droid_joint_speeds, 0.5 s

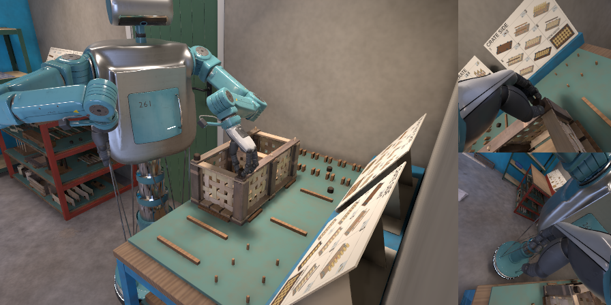R joints 83 54 -74 108 121 -110 -105, 332 -258 279, 0 0 -100, -97 25 0, 38, tips 15 20 124, 24 73 125, 6 73 126. L joints 61 21 -61 104 25 -102 74, 519 89 212, -1 -4 -100, -97 -26 2, 14, tips 14 -33 124, 23 -61 125, 5 -62 125. Torso joints 373. Base. Camera 1136 -449 655, -71 56 -43, 61 79 2

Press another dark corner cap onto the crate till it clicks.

[0.00, 0.00, 0.00, -0.01, 0.00, 0.00, 0.00, 0.60, 0.000, 0.000, 0.000, 0.000, 0.000, 0.000, 0.000, 0.000, 0.000, -0.03, 0.01, -0.01, -0.01, -0.02, 0.04, 0.00, 1.00, 0.000, 0.000, 0.000, 0.000, 0.000, 0.000, 0.000, 0.000, 0.000, 0.000, 0.000, 0.000, 0.000]
